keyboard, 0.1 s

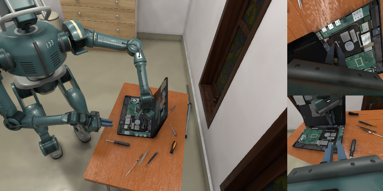R -145 938 689, 85 47 23, 25 2 -97, 14. L 53 993 749, 1 100 0, -71 1 70, 9. Base. Camera 1069, 4 71 70, 100 -5 0

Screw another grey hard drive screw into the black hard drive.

L> s1 e3 x9
